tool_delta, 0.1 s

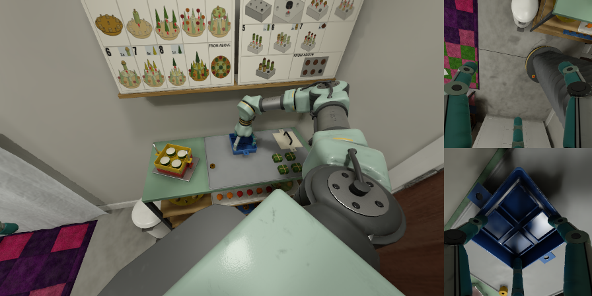R 109 588 568, -1 100 8, 41 8 -91, 113, tips 0 -65 148, 55 34 150, -56 31 150. L -441 297 6, 0 100 0, 64 0 77, 142, tips 0 82 147, 71 -41 147, -71 -41 147. Base. Head -39 48. Camera 633, 0 75 67, 100 0 0

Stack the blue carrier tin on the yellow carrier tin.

R491512460516504498529t500474491i532517484m468519484 L499500500500500500500 B500500500
